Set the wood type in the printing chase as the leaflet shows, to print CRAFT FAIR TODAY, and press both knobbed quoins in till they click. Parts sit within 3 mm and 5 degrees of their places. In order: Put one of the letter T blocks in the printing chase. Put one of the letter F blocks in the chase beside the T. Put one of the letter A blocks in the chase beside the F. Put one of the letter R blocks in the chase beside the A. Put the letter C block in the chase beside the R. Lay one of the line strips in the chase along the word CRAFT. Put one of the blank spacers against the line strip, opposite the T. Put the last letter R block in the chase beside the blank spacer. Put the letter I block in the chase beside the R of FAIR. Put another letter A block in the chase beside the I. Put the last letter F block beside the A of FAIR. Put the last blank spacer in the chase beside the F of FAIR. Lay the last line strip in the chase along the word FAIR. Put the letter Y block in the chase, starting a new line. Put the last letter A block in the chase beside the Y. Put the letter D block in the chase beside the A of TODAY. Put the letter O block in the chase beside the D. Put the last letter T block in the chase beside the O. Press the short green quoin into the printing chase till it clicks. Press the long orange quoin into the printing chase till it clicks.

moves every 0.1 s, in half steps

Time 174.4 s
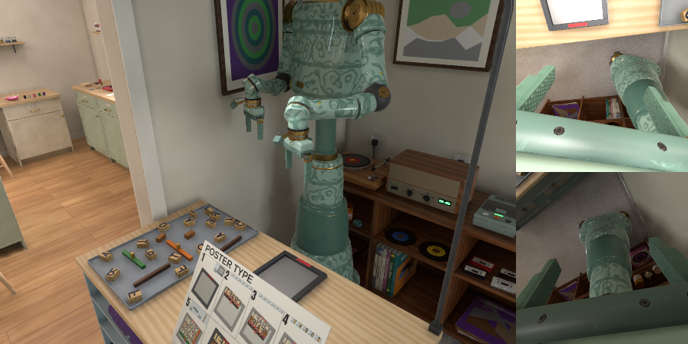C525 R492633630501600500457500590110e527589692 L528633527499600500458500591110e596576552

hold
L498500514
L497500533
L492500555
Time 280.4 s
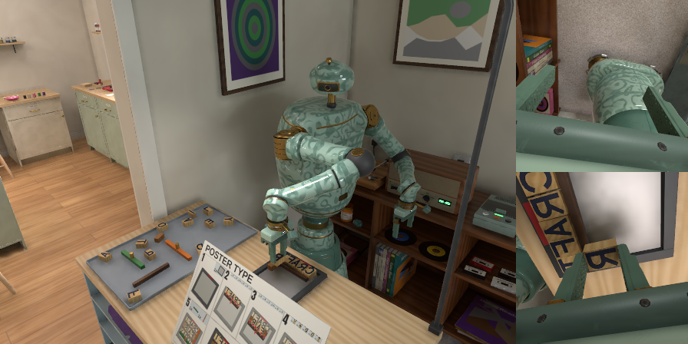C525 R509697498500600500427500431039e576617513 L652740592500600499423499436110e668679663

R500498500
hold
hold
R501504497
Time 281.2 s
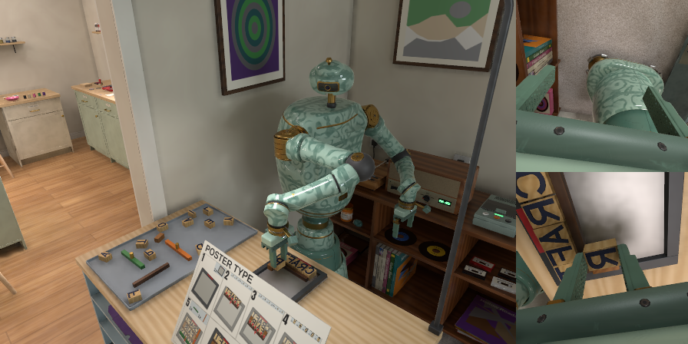C525 R509702498500600500427500432039e576621513 L652740592500600499423499436110e668679663

R501526502
R499520503
R500512504
hold
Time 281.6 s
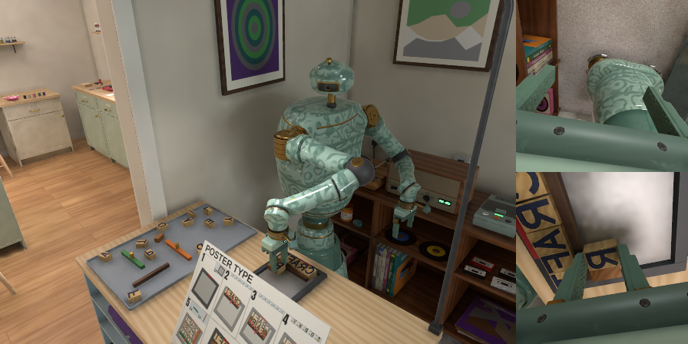C525 R509706498500600500427500432039e576625513 L652740592500600499423499436110e668679663

R499502503500500500510
R498500501500500500505
hold
R501500502
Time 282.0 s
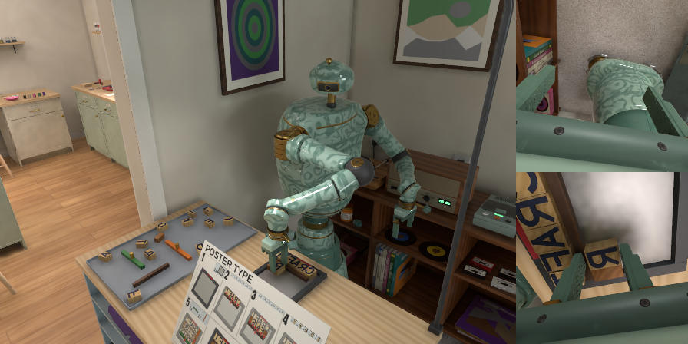C525 R509706498500600500427500432044e576625513 L652740592500600499423499436110e668679663

hold
hold
hold
R498482501
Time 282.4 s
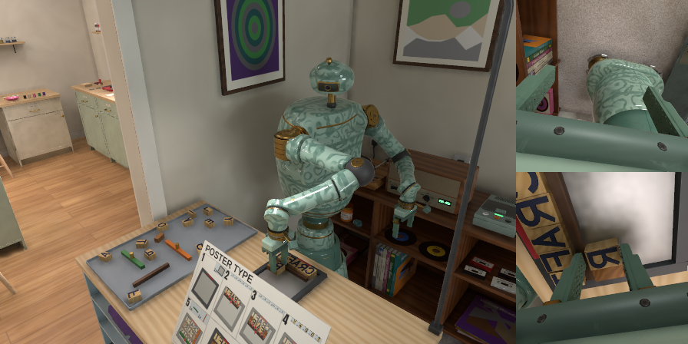C525 R509706498500600500427500432044e576625513 L652740592500600499423499436110e668679663

R494468502500498500500
R477468511500492500500
R454474520502484499509e464470469
R427484533502474499500e433476451
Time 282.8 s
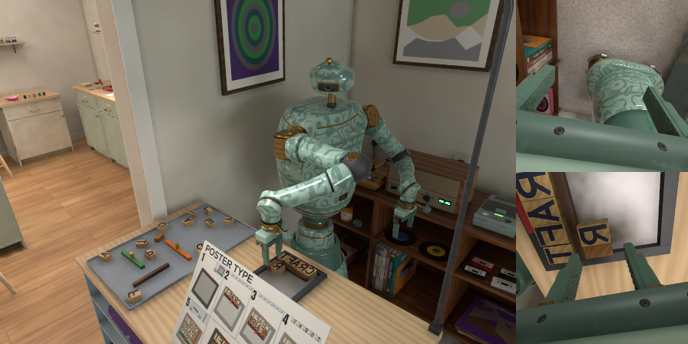C525 R502699501500600500433500425053e572619509 L652740592500600499423499436110e668679663

R407496548499466498500e407486440
R398500558499460498500e390492440
R395500565500458500500e376494448
R396498569500456500500
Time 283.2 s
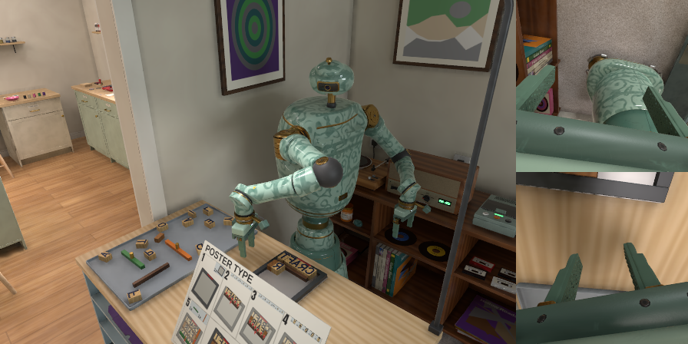C525 R479699515501600500459500409053e547617497 L652740592500600499423499436110e668679663

R400498574500456500500
R404500577498456501500
R407500580498458501500
R411498585500458500500
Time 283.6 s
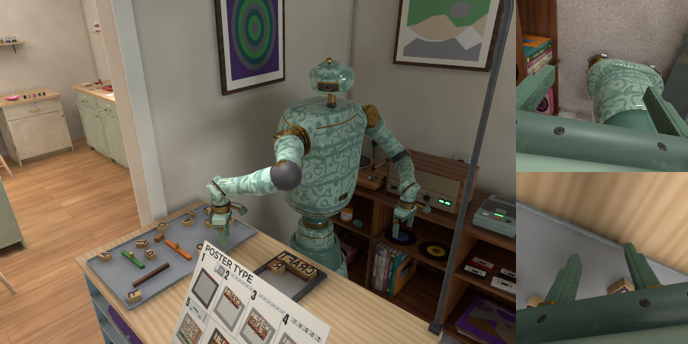C525 R458699532501600500490500400053e517616493 L652740592500600499423499436110e668679663

R414498588501456502500
R420500592499456503500
R424500597498456501500
R428498600498458501500
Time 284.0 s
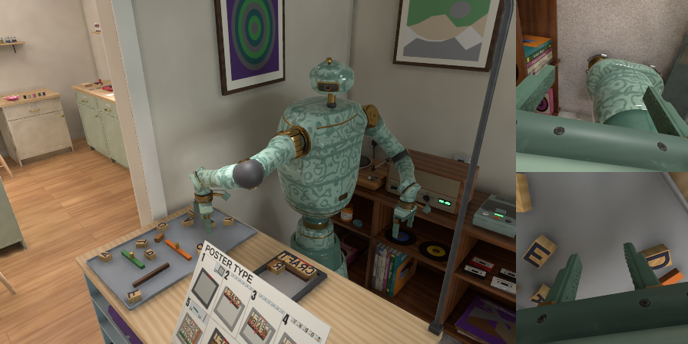C525 R441699554501600500524500403053e489618501 L652740592500600499423499436110e668679663

R431498603498458501500
R437500607501456502500
R443500611501456502500
R446500614499458503500
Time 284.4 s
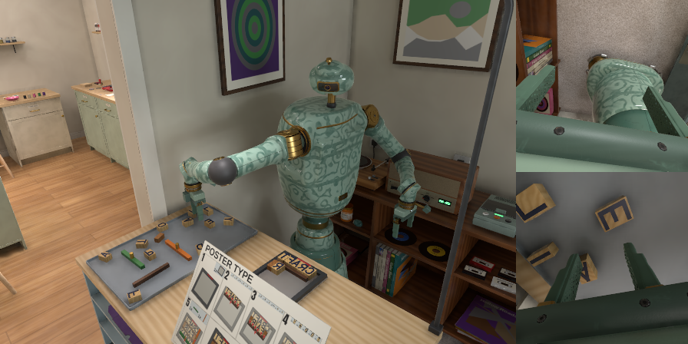C525 R428699578501600500554500416053e467622517 L652740592500600499423499436110e668679663

R450500608499462503500
R462500588501468502500
R476502563501478502500
R487500533501488502500
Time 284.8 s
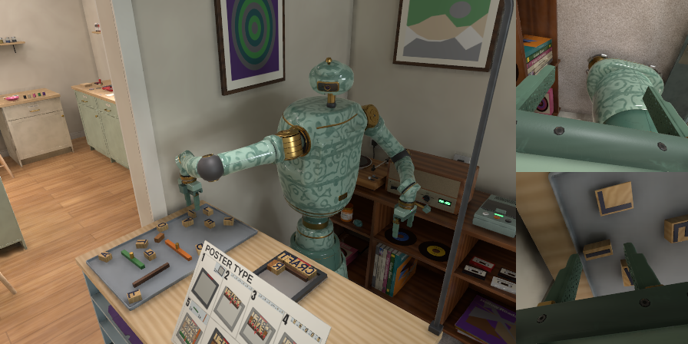C525 R421699596500600500570500429053e455626533 L652739592500600499423499436110e668679663

R493498514500494500500
hold
R499500503
R500500500
hold
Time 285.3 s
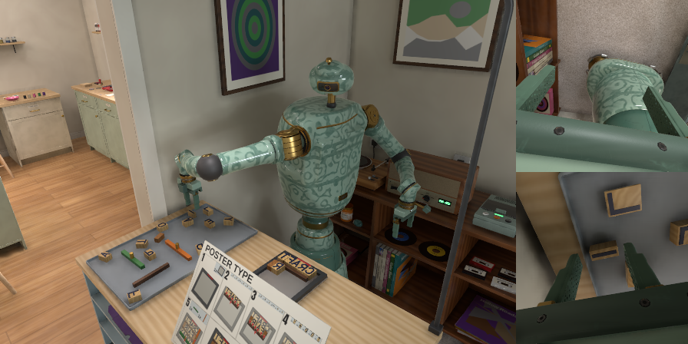C525 R420699597500600500572500430053e454627535 L652739592500600499423499436110e668679663

hold
hold
R496514495
R493528492
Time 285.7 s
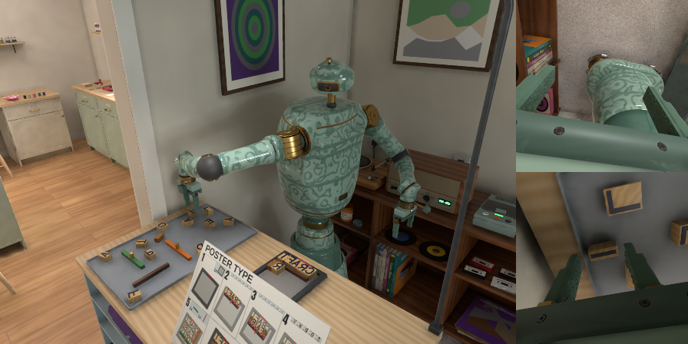C525 R419701596500600500572500430053e454627535 L652740592500600499423499436110e668679663

R495532493
R499528498
R500518500
R500508500501500502500
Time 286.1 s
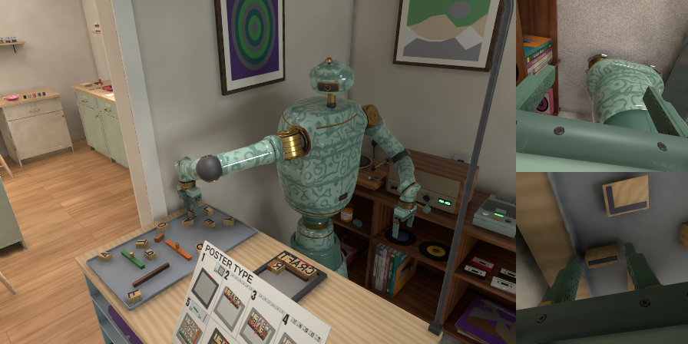C525 R419707595500600500572500430053e454628536 L652739592500600499423499436110e668679663

hold
hold
hold
R500498500500500500477
hold
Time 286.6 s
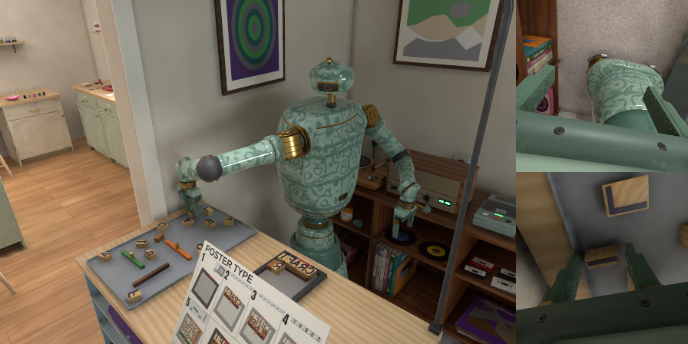C525 R419707595500600500571500430048e454628536 L652739592500600499423499436110e668679663

hold
hold
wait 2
R500476500
R501454497500502500500
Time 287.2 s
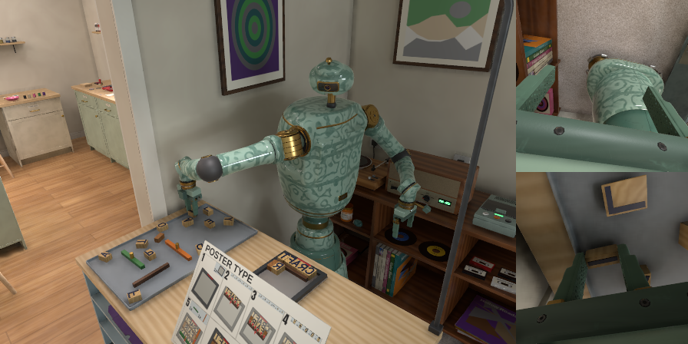C525 R419705595500600501571501430039e454628535 L651739592500600499423499436110e668679663

R509448479500508500500
R517454457499514498500
R530472430499522498500
R539490409500530500500
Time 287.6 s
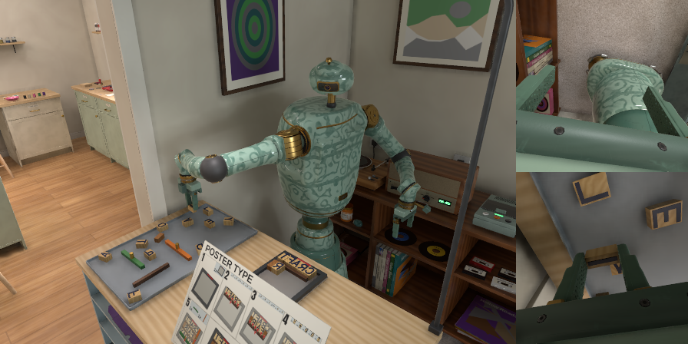C525 R423695586499600500564501423039e460624525 L652739592500600499423499436110e668679663

R548498397500536500500
R554500392499538498500
R559500395499538498500
R563500398501540497500e595488435
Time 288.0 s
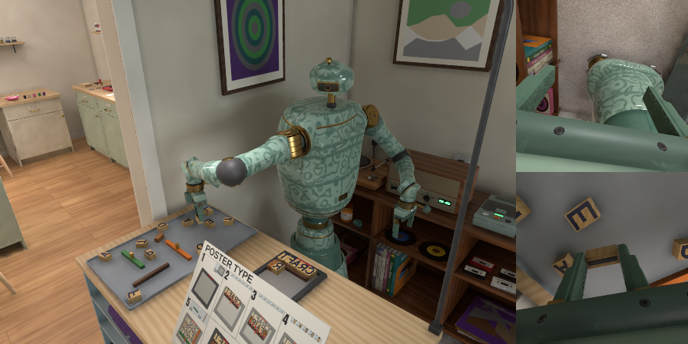C525 R434695563499600500539500408039e477619508 L652739592500600499423499436110e668679663

R564500401501540497500e601492441
R568500404500538500500e610496448
R573500408500538500500
R577500411499538498500
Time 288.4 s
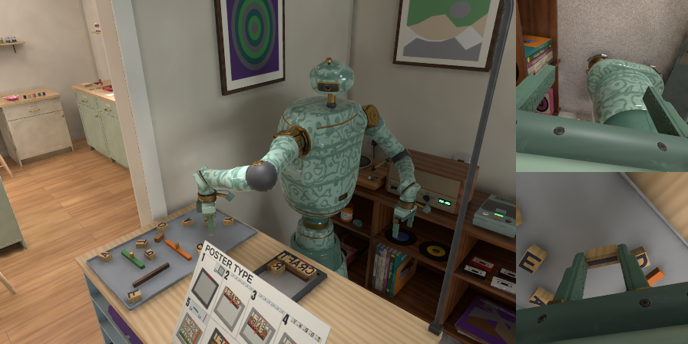C525 R449695541499600500510500401039e502618496 L652739592500600499423499436110e668679663

R578500415499538498500
R581500416500540500500
R585500421500540500500
R587500427502538499500
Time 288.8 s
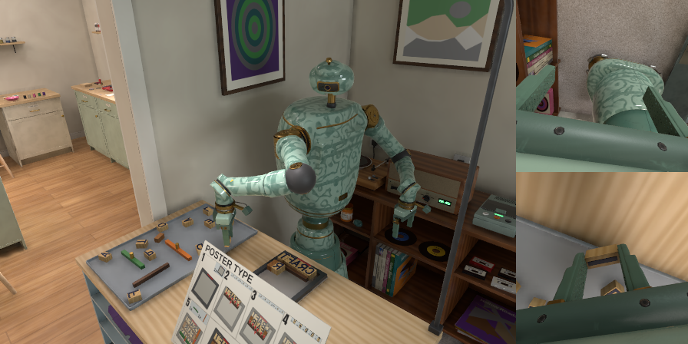C525 R467695522499600500480500402039e531619493 L652740592500600499423499436110e668679663

R590500428500538500500
R593500431500538500500
R597498436500540500500
R600500437500540500500
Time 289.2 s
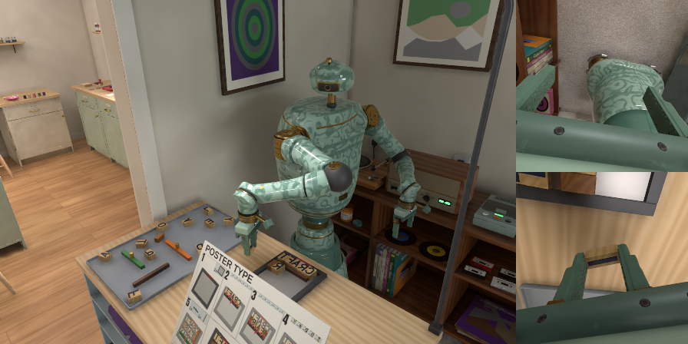C525 R488695507499600501453500412039e559623501 L652740592500600499423499436110e668679663

R600506439499538498500e597512560
R597510446497534499500e580514561
R578510458498528501500e562516553
R557508471500520500500
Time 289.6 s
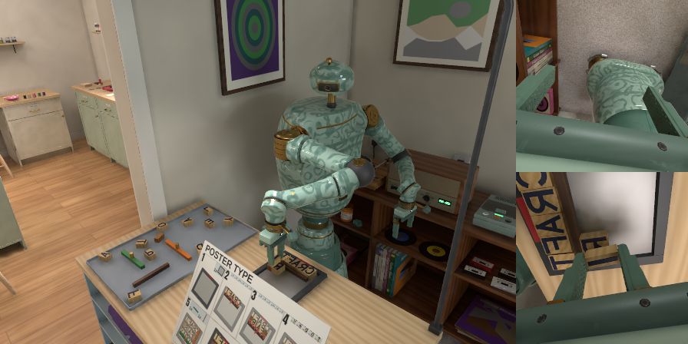C525 R509697495499600500432500427039e578627515 L652740592500600499423499436110e668679663

R532506483499512498500
R512502493499506498500
R503500497
hold
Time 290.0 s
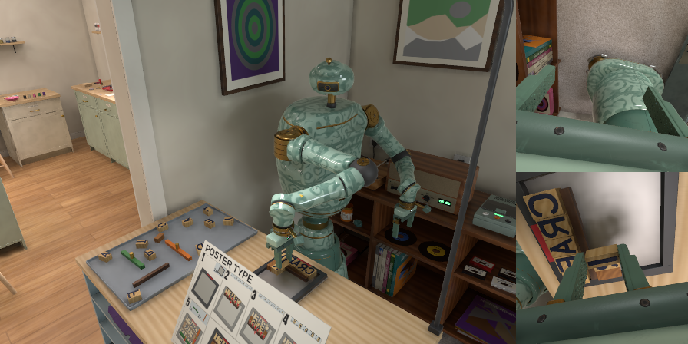C525 R513698493500600500427500431039e580628517 L652739592500600499423499436110e668679663

hold
hold
R501512502
R503526501
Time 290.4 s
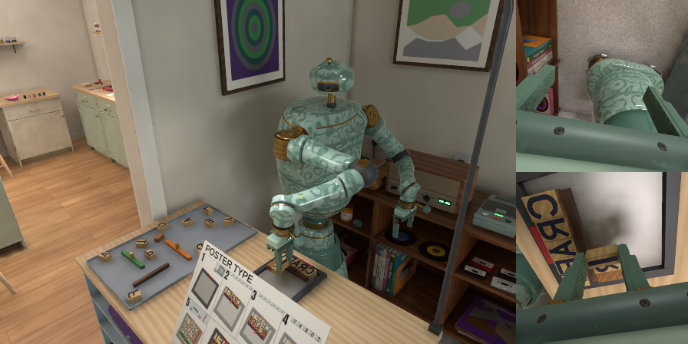C525 R514700493500600500428500431039e580629517 L652740592500600499423499436110e668679663

R501530502
R499528503
R498520507
R498510507
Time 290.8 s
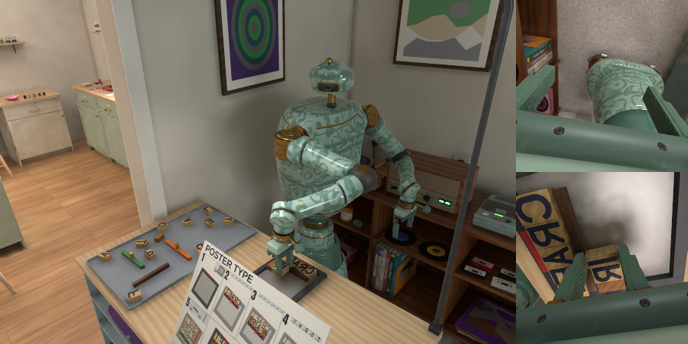C525 R514705494500600500428500431039e580634518 L652740592500600499423499436110e668679663

R498504505
R498502501500500500510
R500502500500500500505
hold
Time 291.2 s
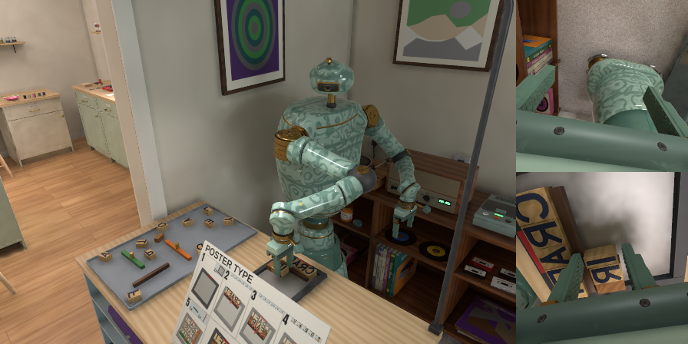C525 R513706494500600500428500431044e580635518 L652739592500600499423499436110e668679663

hold
hold
hold
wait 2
R498480501
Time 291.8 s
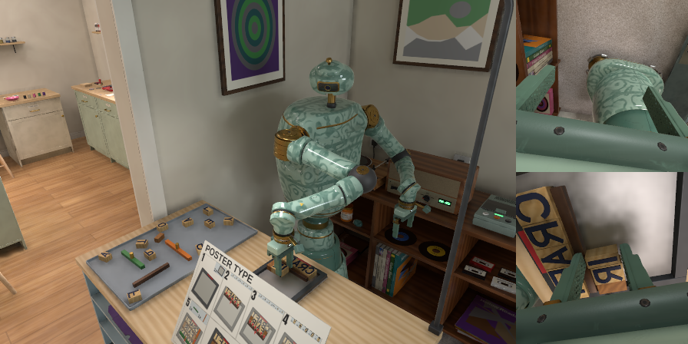C525 R514706494500600500428500431044e580635518 L652740592500600499423499436110e668679663

R494464500
R478464504497506499500
R456472509497512497506
R427482512496520495500
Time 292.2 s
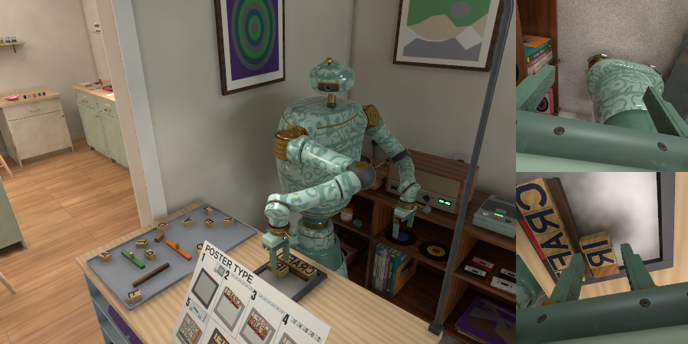C525 R508699495501600499425500434050e577629514 L652740592500600499423499436110e668679663

R405494516493526494500e413488431
R391500519493530494500e392492429
R386498522492532497500e381496438
R384496522492532497500e379502449
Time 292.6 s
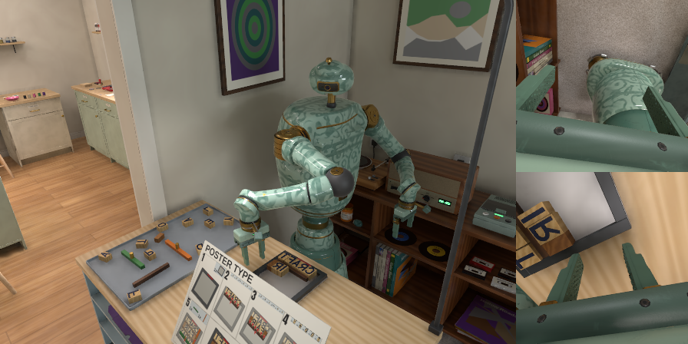C525 R485698499504600493412500452050e554627499 L651740592500600499423499436110e668679663

R383496520492532497500e373504462
R381498521490532497500e371502474
R381498521491532499500
R381498521491532499500
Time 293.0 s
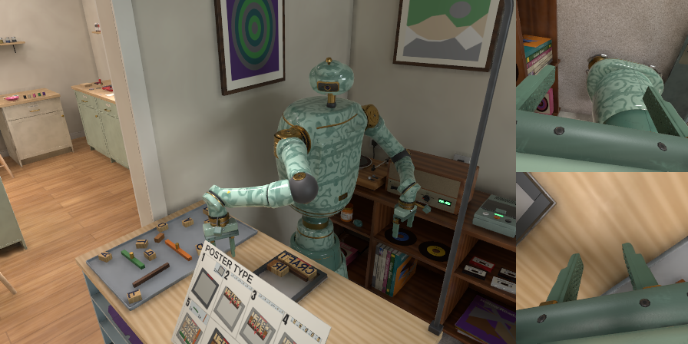C525 R459698504504599486403501475050e526628493 L652740592500600499423499436110e668679663

R383496520491532499500
R381496519490534502500
R381496519490534502500
R383498520490532502500
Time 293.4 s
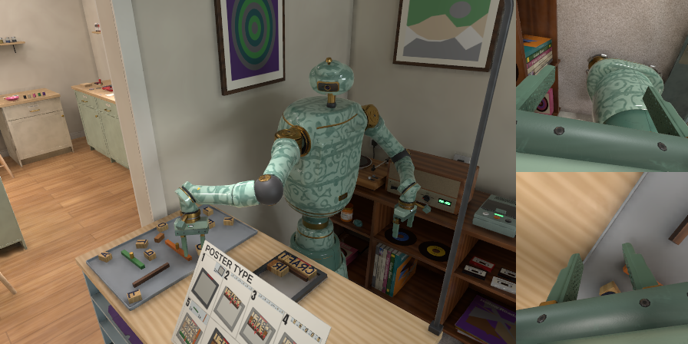C525 R433697509501598478400501500050e500630497 L652740592500600499423499436110e668679663

R381498521491532504500
R381496519491532504500
R383496519491534504500
R384498518491532506500
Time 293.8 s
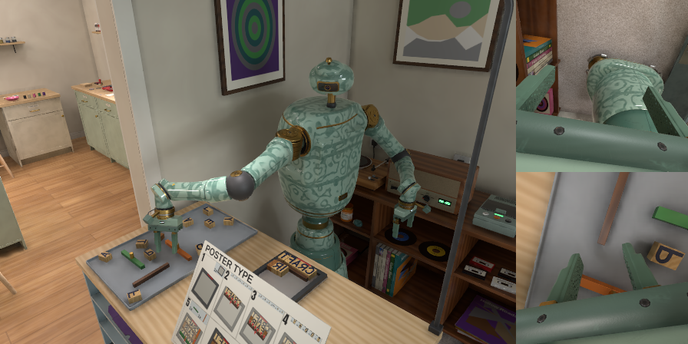C525 R407696514494596472403501524050e478630507 L652739592500600499423499436110e668679663

R390498516491530506500
R413498513493524505500
R438498507495518504500
R465498503497510503500
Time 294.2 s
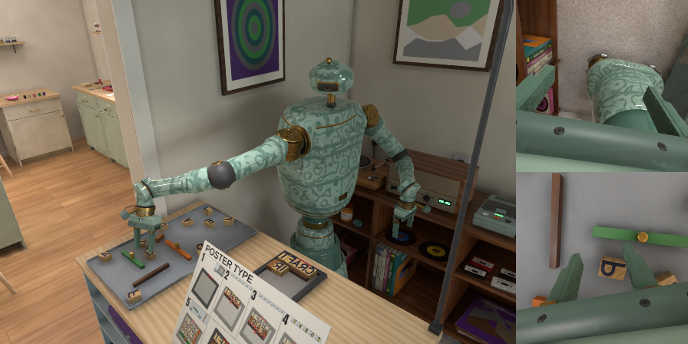C525 R388696517487594470409501541050e464627520 L651739592500600499423499436110e668679663

R485500500497504503500
R497500497499502503500
hold
hold
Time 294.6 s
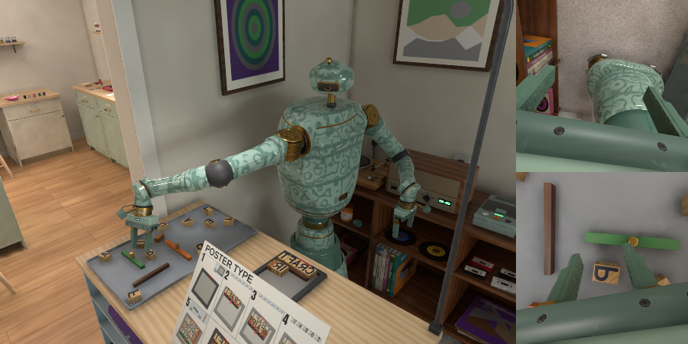C525 R386696517485594469410500543050e463626521 L652740592500600499423499436110e668679663

hold
hold
B496497500
B490493500
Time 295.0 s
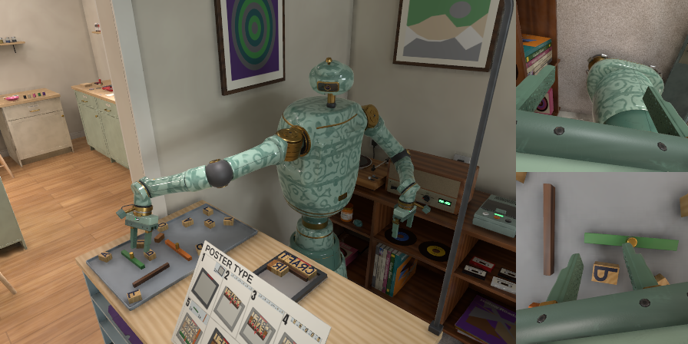C525 R385696518485594469410500543050e462626521 L650740592499600499423499436110e667679663

B483488500
B476483500
B472480500
B469478500
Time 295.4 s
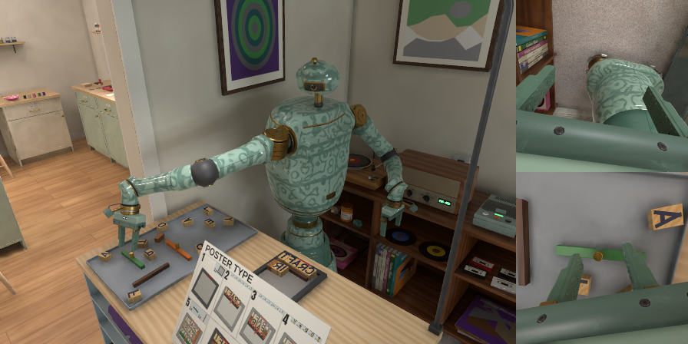C525 R371696521485594469410500543050e451626524 L637739596500600499423499436110e656679666

B468477501
R498500501 B468477501
B471479500
B475482500
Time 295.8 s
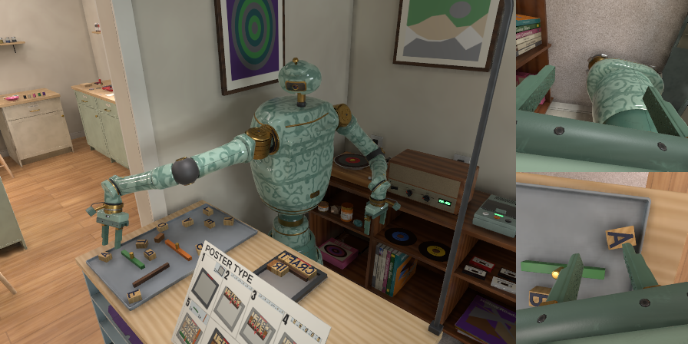C525 R355696525485594469410500543050e434626528 L621739600500600499423499436110e639679670

B480486500
B488491500
B495496500
hold
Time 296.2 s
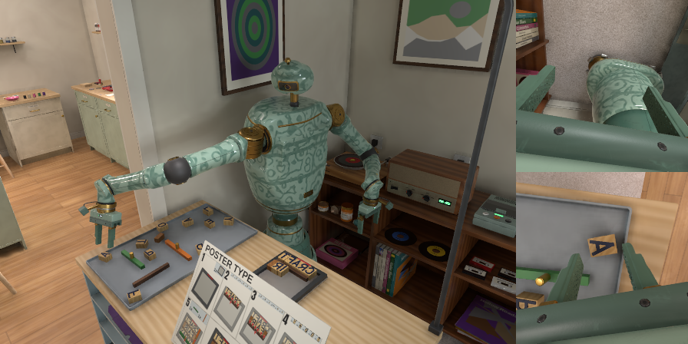C525 R350696526485594469410500543050e427626530 L616739601500600499423499436110e632679672

hold
hold
hold
hold
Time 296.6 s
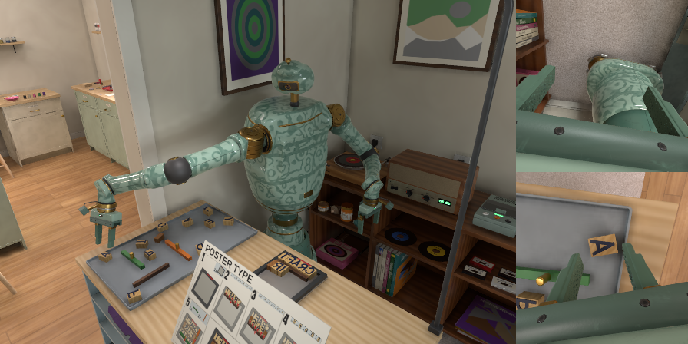C525 R350696526485594469410500543050e427626530 L616739601500600499423499436110e632679672

hold
R497512497500504500500
R493524494500506500500
R494530491
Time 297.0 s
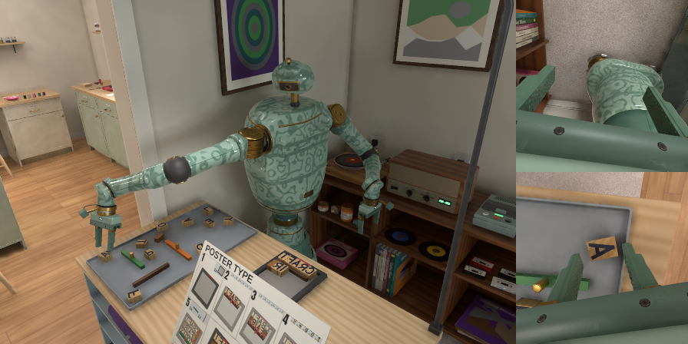C525 R349700525485594470411500545050e427626531 L616739601500600499423499436110e632679672

R497530493
R498528494
R498524494
R497514497
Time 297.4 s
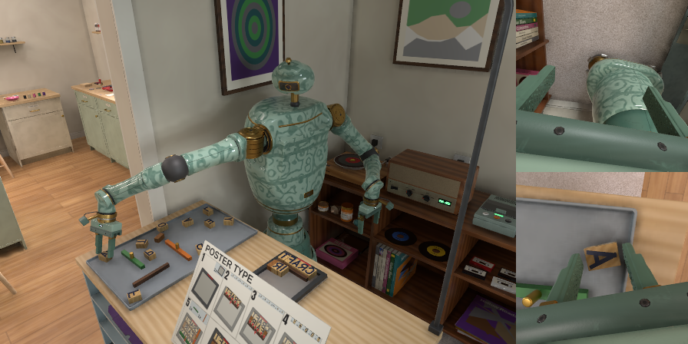C525 R349706524485594470411500545050e424626534 L616739601500600499423499436110e632679672

R499504498
hold
R500500500500502500480
hold
